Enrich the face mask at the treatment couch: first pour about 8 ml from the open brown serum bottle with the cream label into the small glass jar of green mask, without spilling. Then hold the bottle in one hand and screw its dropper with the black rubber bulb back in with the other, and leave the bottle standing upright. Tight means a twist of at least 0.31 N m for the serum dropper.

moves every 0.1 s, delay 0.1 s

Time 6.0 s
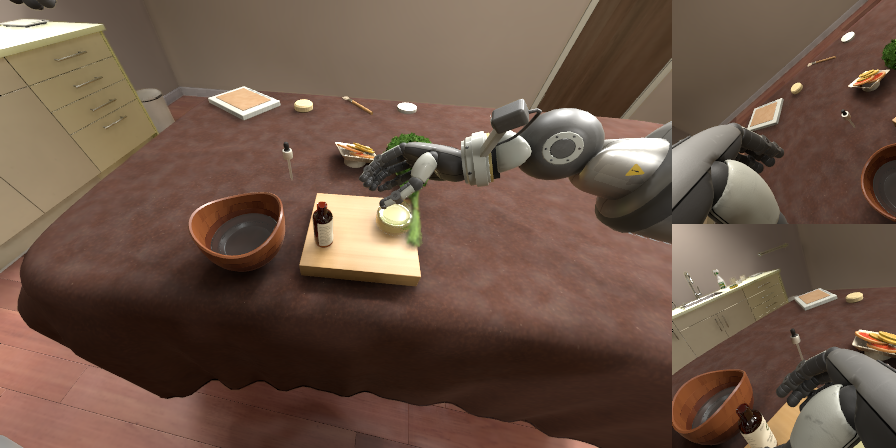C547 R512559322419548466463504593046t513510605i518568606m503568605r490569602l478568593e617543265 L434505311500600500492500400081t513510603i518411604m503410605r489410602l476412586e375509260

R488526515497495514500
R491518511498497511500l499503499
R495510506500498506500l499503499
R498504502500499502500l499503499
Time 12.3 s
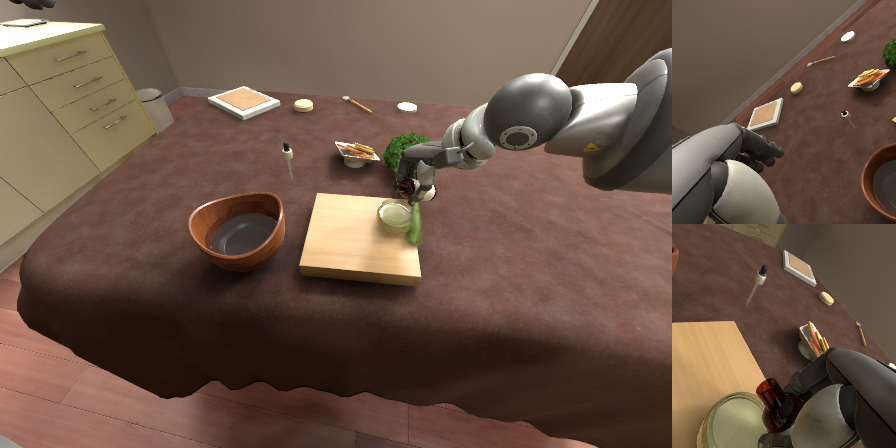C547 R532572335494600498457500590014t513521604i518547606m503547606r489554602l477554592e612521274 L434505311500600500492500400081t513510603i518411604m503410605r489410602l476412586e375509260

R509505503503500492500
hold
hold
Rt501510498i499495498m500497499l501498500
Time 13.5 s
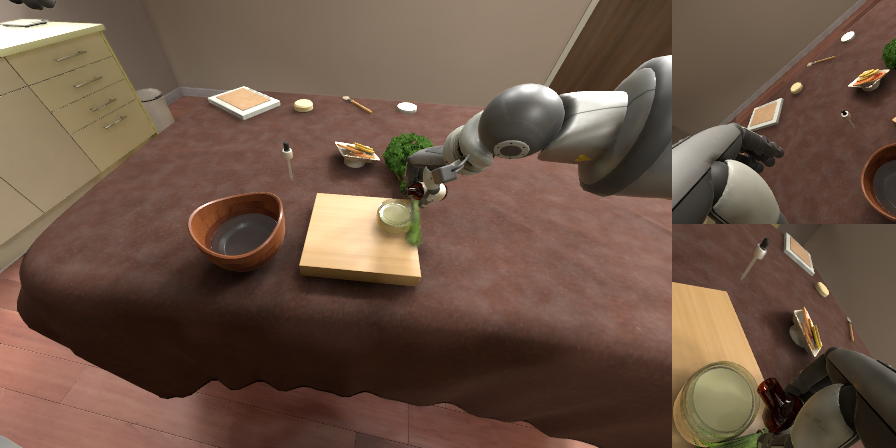C547 R536574337503600501457500590014t513521604i517547605m503547606r489554602l477553592e612521274 L434505311500600500492500400081t513510603i518411604m503410605r489410602l476412586e375509260

hold
R500500500501500499500
R499500500502500497500
R499499500502500496500
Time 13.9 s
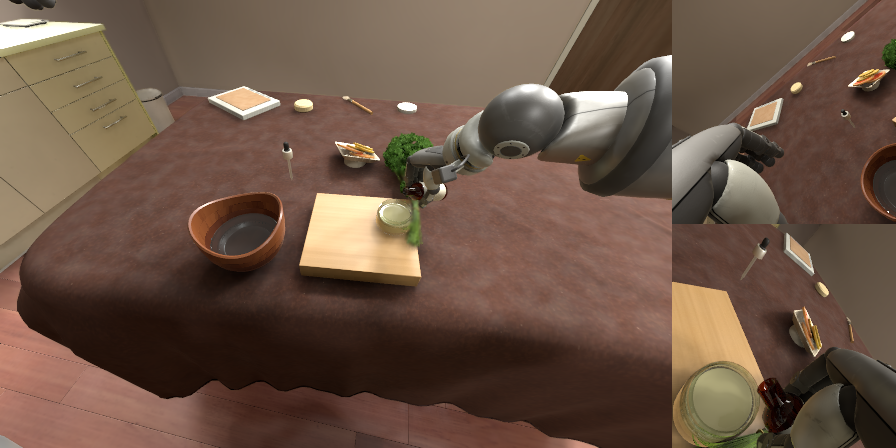C547 R536574337504600502457500590014t513521604i517547605m503547606r489554602l477553592e612521274 L434505311500600500492500400081t513510603i518411604m503410605r489410602l476412586e375509260

R499499500502500495500t499509498l499499500
R499499500502500495500
R499499500503500496500
R499500500502500496500l500498500
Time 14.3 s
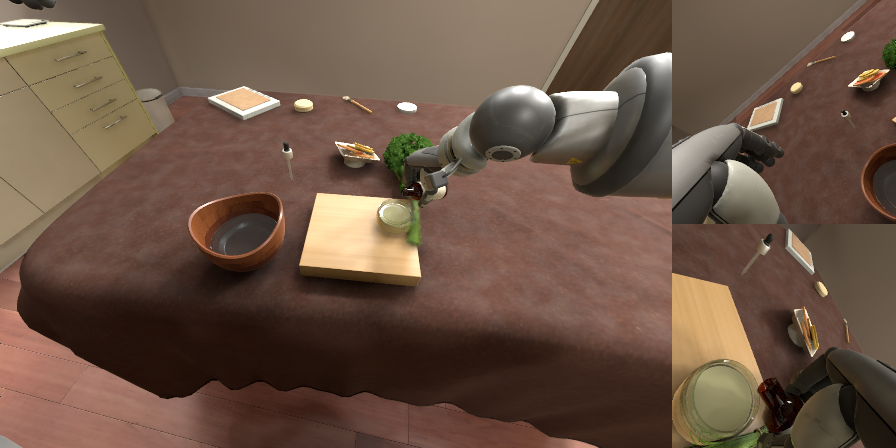C547 R536574337511599506457500590014t513521604i517547605m503547606r489554602l476553592e610520276 L434505311500600500492500400081t513510603i518411604m503410605r489410602l476412586e375509260

R499500499501500497500
R499500500501500498500
Rl501497499
R500499500
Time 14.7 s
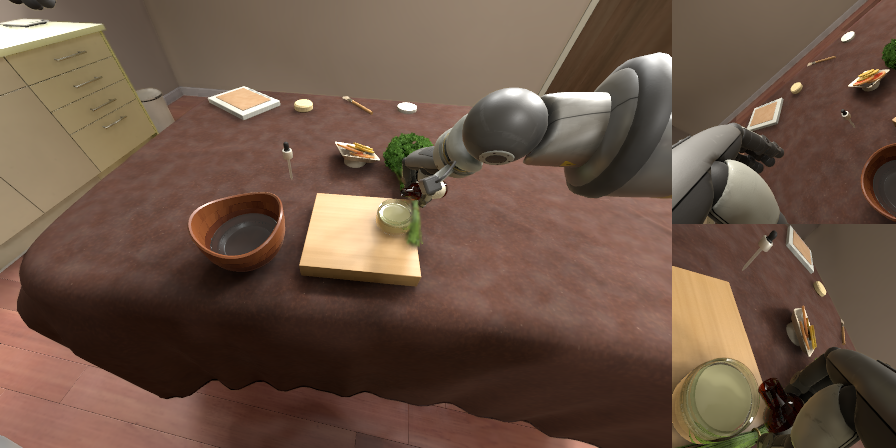C547 R535574337515599508457499590014t513521604i517547605m503547606r489554602l475552592e609520277 L434505311500600500492500400081t513510603i518411604m503410605r489410602l476412586e375509260

hold
hold
R500500500
hold
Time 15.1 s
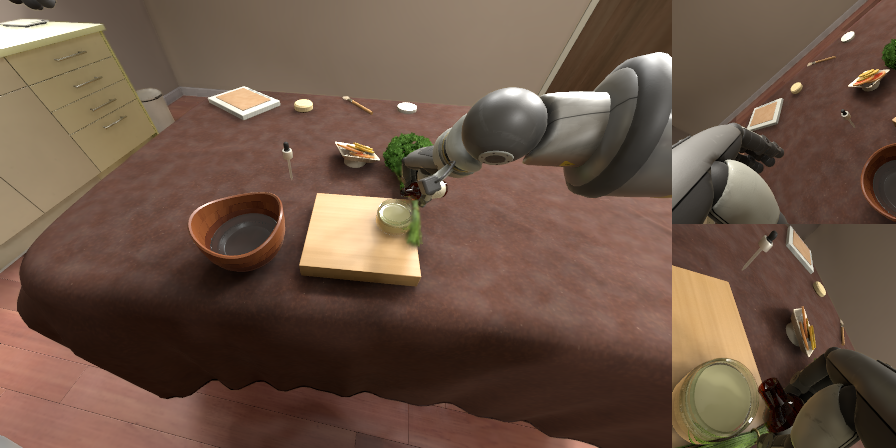C547 R535574337515599508457499590014t513521604i517547605m503547606r489554602l476551592e609520277 L434505311500600500492500400081t513510603i518411604m503410605r489410602l476412586e375509260

hold
R500500500500500499500
R500499500501500498500
hold
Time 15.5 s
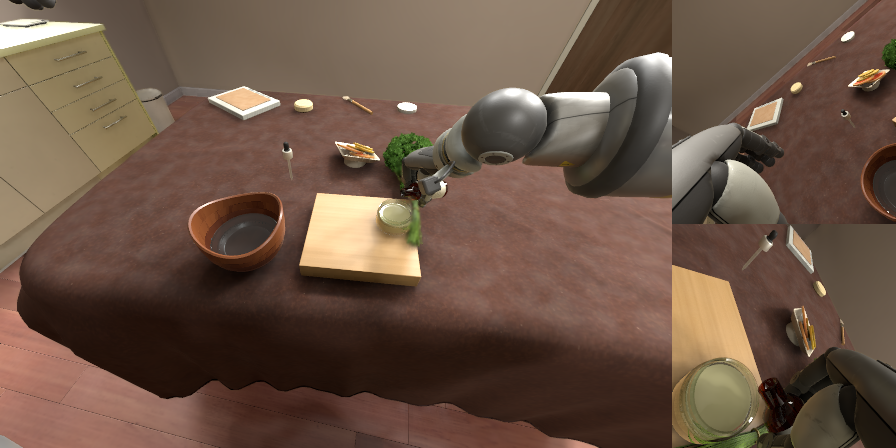C547 R536574337516598508457500590014t513521604i517547605m503547606r489554602l476551592e609520277 L434505311500600500492500400081t513510603i518411604m503410605r489410602l476412586e375509260

hold
hold
hold
hold
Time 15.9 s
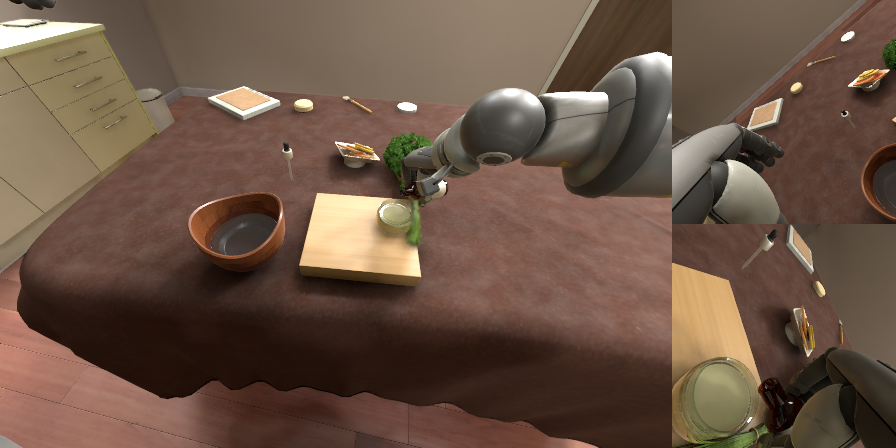C547 R536573337517598509457499590014t513521604i517547605m503547606r489554602l476551592e609520277 L434505311500600500492500400081t513510603i518411604m503410605r489410602l476412586e375509260

Rt498509498l502499500
hold
R500500500500500499500
R500499500501500498500
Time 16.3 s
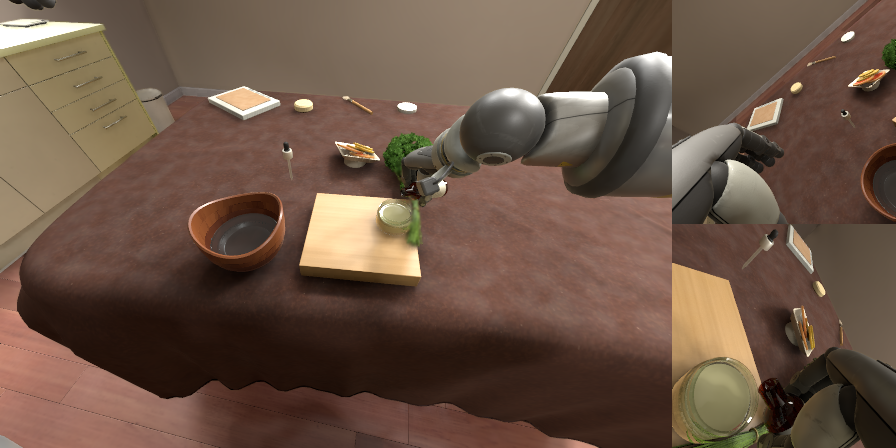C547 R536573337517598509457499590014t513521604i517547605m503547606r489554602l476552592e609520277 L434505311500600500492500400081t513510603i518411604m503410605r489410602l476412586e375509260

hold
hold
hold
hold
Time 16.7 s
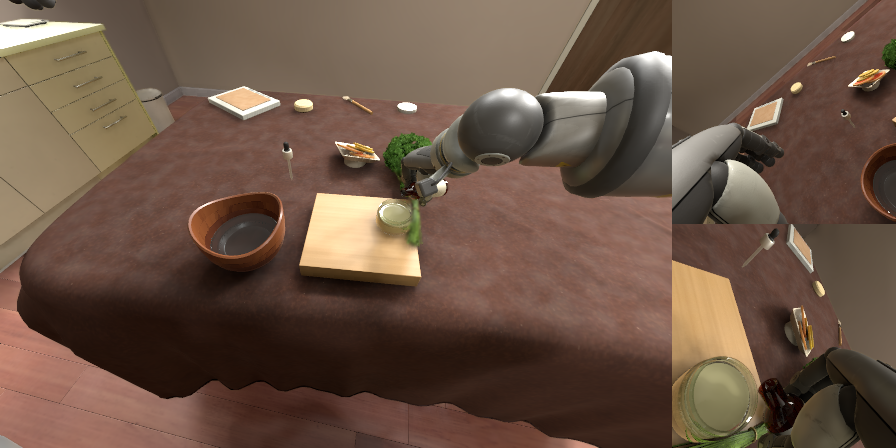C547 R536573337518598509457499590014t513520604i517547605m503547606r489554602l476552592e609519277 L434505311500600500492500400081t513510603i518411604m503410605r489410602l476412586e375509260

Ri500496499r500499500l500499499
hold
hold
R500500499500500499500
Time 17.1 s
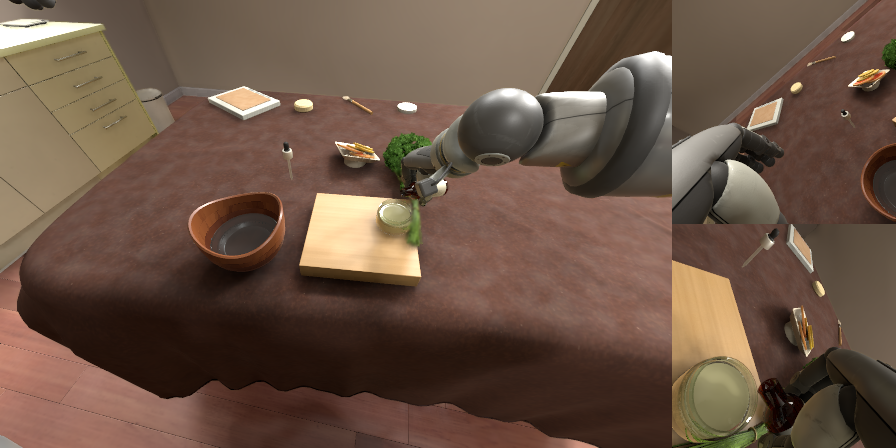C547 R536573337518598510457499590014t512521604i517547606m503547606r489554602l476552592e609519277 L434505311500600500492500400081t513510603i518411604m503410605r489410602l476412586e375509260

R500499499501500498500
hold
hold
hold
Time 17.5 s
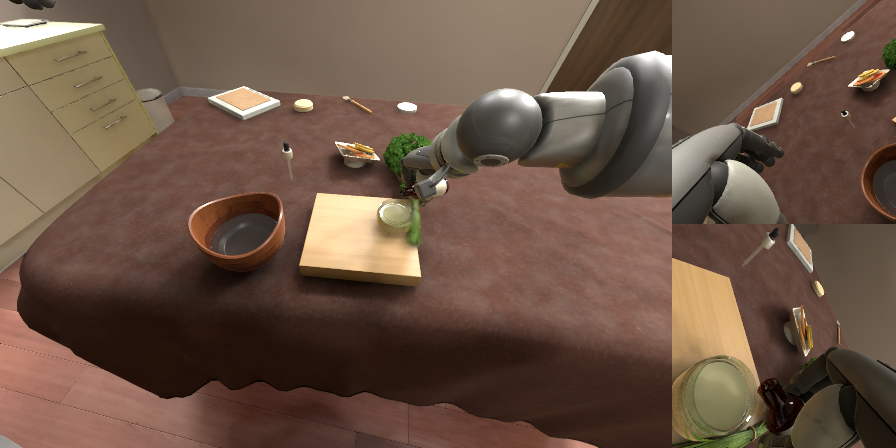C547 R536573337520597510457499590014t512521604i517547606m503547606r489554602l476552592e609519278 L434505311500600500492500400081t513510603i518411604m503410605r489410602l476412586e375509260

hold
hold
hold
hold
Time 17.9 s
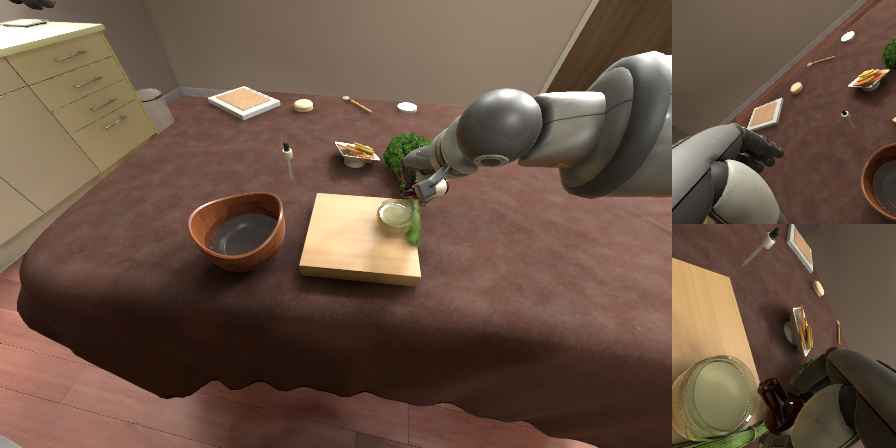C547 R536573337520597510457499590014t512521604i517547606m503547606r489554602l476552592e609519278 L434505311500600500492500400081t513510603i518411604m503410605r489410602l476412586e375509260

R500500500500500498500
R500499500501500497500
hold
hold
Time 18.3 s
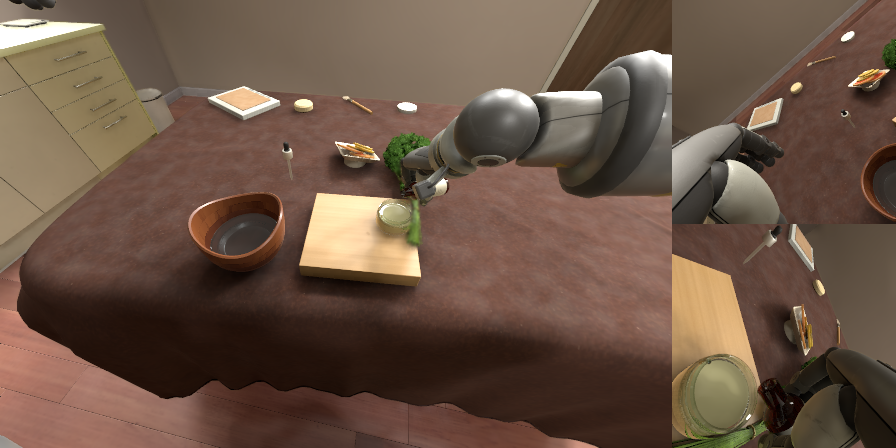C547 R536573337522597511457500590014t512521604i517547606m503547606r489554602l476552592e608519278 L434505311500600500492500400081t513510603i518411604m503410605r489410602l476412586e375509260

hold
hold
hold
hold
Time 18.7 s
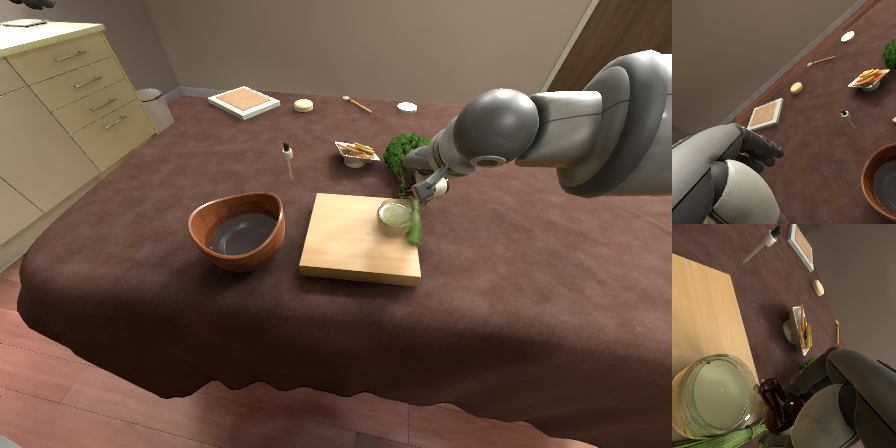C547 R536573337522597511457500590014t512521604i517547606m503547606r489554602l476552592e608519278 L434505311500600500492500400081t513510603i518411604m503410605r489410602l476412586e375509260

hold
Rt500509498r500498499l501500500
hold
hold
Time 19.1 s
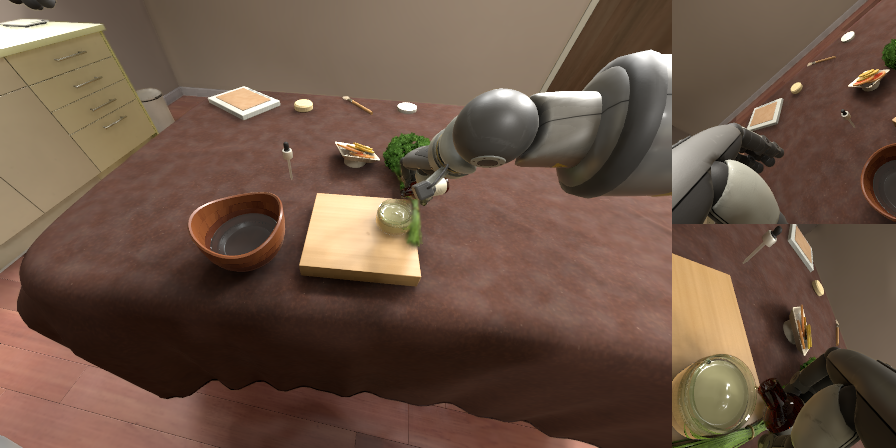C547 R536573337522597511457500590014t513521604i517547606m503547606r489553602l476553592e608519278 L434505311500600500492500400081t513510603i518411604m503410605r489410602l476412586e375509260

hold
hold
hold
hold
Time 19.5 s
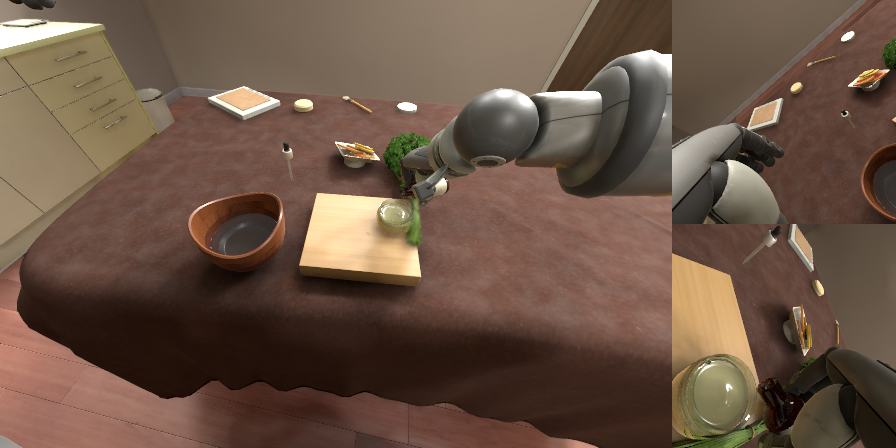C547 R536573337522597511457500590014t513521604i517547606m503547606r489553602l476553592e608519278 L434505311500600500492500400081t513510603i518411604m503410605r489410602l476412586e375509260

hold
hold
hold
hold
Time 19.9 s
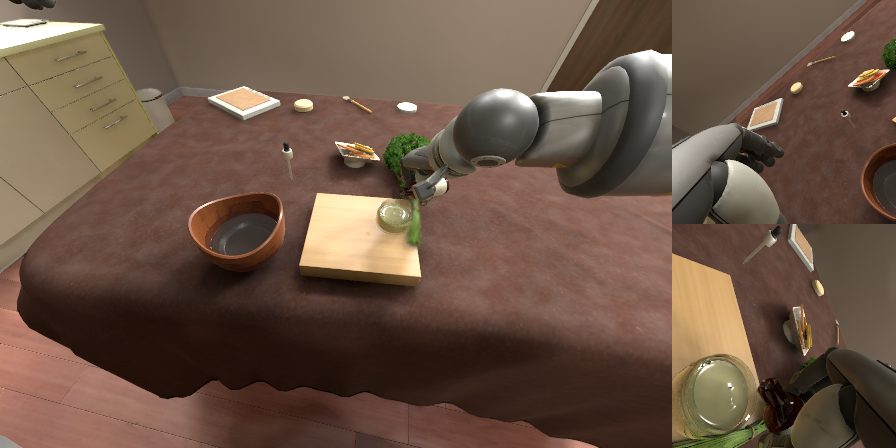C547 R536573337522597511457500590014t513521604i517547606m503547606r489553602l476553592e608519278 L434505311500600500492500400081t513510603i518411604m503410605r489410602l476412586e375509260

hold
hold
hold
hold
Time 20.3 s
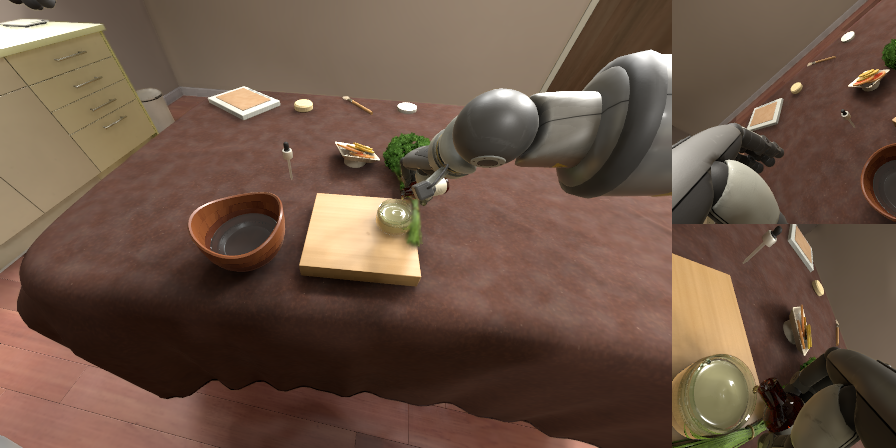C547 R536573337522597511457500590014t513521604i517547606m503547606r489553602l476553592e608519278 L434505311500600500492500400081t513510603i518411604m503410605r489410602l476412586e375509260

hold
hold
hold
hold
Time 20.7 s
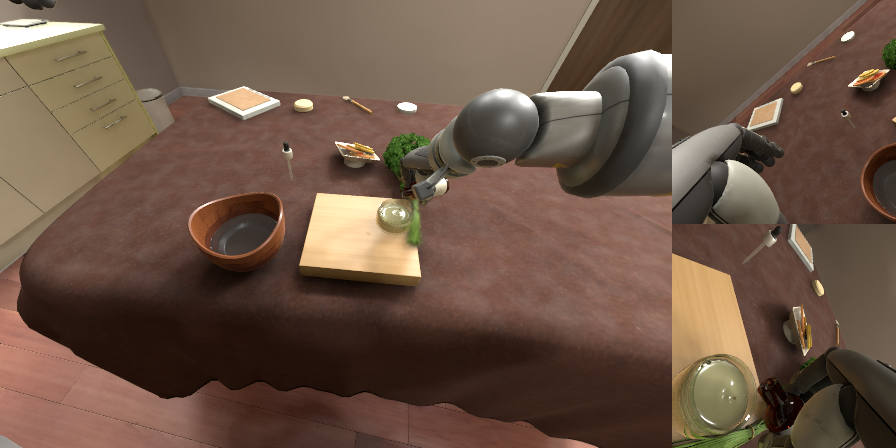C547 R536573337522597511457500590014t513521604i517547606m503547606r489553602l476553592e608519278 L434505311500600500492500400081t513510603i518411604m503410605r489410602l476412586e375509260

hold
hold
hold
hold
